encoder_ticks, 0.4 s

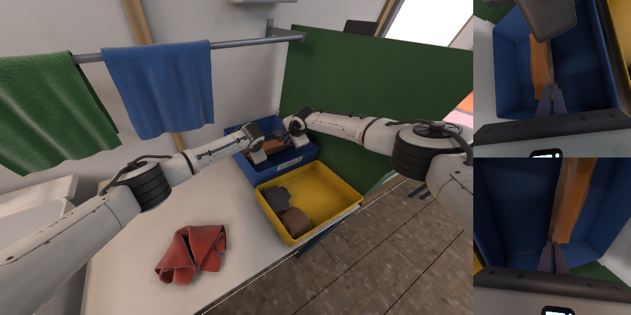R joints 85 19 -111 45 79 -46 -74, 748 -247 860, 52 -9 -85, 80 40 45, 6. L joints 67 -7 -75 49 38 -61 -10, 667 -85 860, 54 -16 -83, -80 -39 -45, 5. Torso joints 387. Base. Head 0 45. Camera 151 0 1358, 71 0 -71, 0 -100 0
3012,2266,781,2561,2943,1530,1205,6,2809,1968,1197,2600,2484,1354,1938,5,387,0,0,2048,2048,2561

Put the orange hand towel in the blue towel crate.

2989,2228,793,2484,2991,1439,1109,6,2792,1947,1239,2551,2565,1345,1884,5,387,0,0,2048,2049,2561
